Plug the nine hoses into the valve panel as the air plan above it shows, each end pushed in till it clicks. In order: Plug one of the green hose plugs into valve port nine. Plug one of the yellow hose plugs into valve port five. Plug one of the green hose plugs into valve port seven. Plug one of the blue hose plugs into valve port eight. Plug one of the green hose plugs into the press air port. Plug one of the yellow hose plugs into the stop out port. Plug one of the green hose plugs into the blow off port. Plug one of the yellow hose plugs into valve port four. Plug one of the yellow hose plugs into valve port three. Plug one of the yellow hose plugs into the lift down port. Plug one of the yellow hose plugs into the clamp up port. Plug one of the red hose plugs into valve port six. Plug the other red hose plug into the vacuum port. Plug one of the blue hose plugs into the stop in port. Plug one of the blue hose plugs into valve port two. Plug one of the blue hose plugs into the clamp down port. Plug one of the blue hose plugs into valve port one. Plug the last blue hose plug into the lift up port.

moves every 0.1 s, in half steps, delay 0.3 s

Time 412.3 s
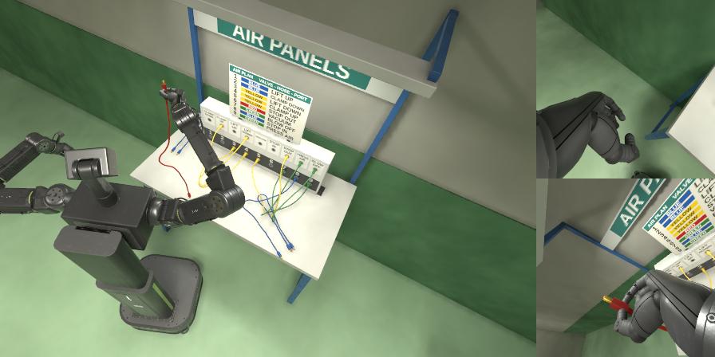C554 R424679465413499549545539580004t514526591i515546593m505538553r492537546l482535542e487705368 L296797477562578504557458429014t514479590i514442591m505463562r492466556l482467550e252763389

R580588467481516469500
R580590467478516469500
R581590470477516471500
R582592473474518472500
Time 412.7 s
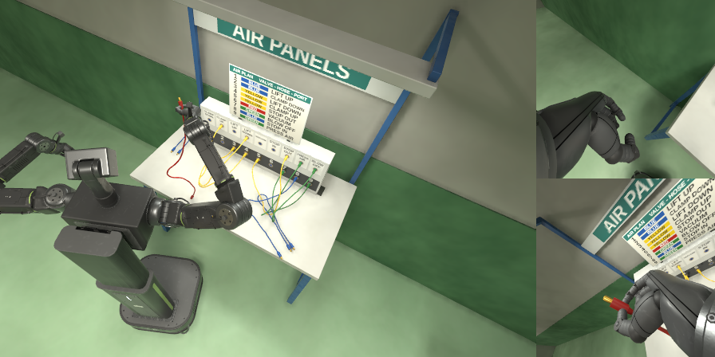C554 R438694460419517555558536573003t514526591i515546593m505538553r492537546l482535542e494714363 L296796477562578504557458429014t514479590i514442591m505463562r492466556l482467550e252763389

R580594476470520476500
R578596480468520480500e503528474
R577596481466522483500e489508459
R577598481464522487500e470484447
